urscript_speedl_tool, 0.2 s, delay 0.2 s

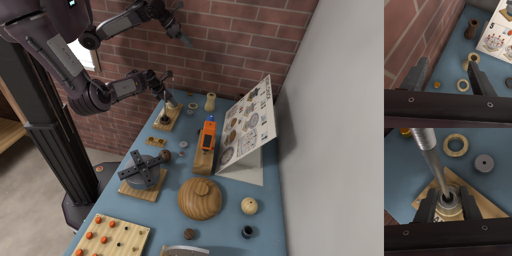R -53 621 879, 54 78 32, 52 0 -86, 34. L 15 361 1000, 74 67 8, 11 0 -99, 60. Base. Camera 680, 5 67 74, 100 -8 0

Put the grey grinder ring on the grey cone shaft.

speedl(in_tool([-0.008, -0.003, -0.021, 0.00, 0.00, 0.00]), a=5) # right
rq_move(139) # right
speedl(in_tool([0.000, 0.000, 0.000, 0.00, 0.00, 0.00]), a=5) # left
rq_move(117) # left
set_base([0.000, 0.000, 0.00])
